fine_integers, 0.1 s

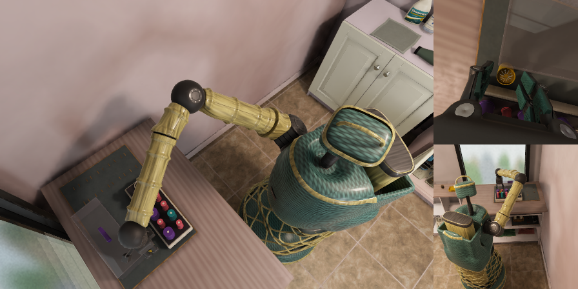R 760 84 76, -1 0 -100, 44 -90 -1, 57. Base. Camera 571 294 1212, -14 -45 -88, -97 25 3
76043,8361,7573,-30544,-7114,93,5749,0,0,0

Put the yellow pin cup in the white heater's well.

76083,8302,6103,-30586,-7120,-21,5750,-6,0,2
